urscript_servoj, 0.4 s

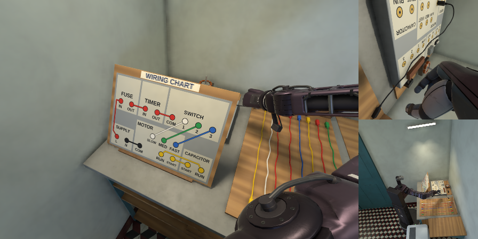R joints 36 116 -69 113 14 -21 24, 358 -579 121, 26 -78 -57, 90 41 -16, 11, tips 12 22 105, 13 57 105, 5 36 62, -8 34 55, -18 33 50. Torso joints 609. Base. Head -36 44. Camera 116 -51 515, 59 -42 -69, -58 -81 0
servoj([0.6367, 2.0159, -1.2060, 1.9738, 0.2499, -0.3735, 0.4216])
rq_move(219)
set_thumb([0.012, 0.022, 0.105])
set_index([0.013, 0.057, 0.105])
set_middle([0.005, 0.036, 0.062])
set_ring([-0.008, 0.034, 0.055])
set_little([-0.018, 0.033, 0.050])
set_torso([0.609])
set_base([0.000, 0.000, 0.0000])
set_head([-0.6203, 0.7610])

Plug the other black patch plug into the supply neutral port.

servoj([0.6390, 1.8602, -1.1397, 1.8976, 0.3160, -0.7164, 0.4865])
rq_move(221)
set_index([0.013, 0.056, 0.105])
set_little([-0.018, 0.033, 0.049])
set_base([0.000, 0.000, 0.0001])
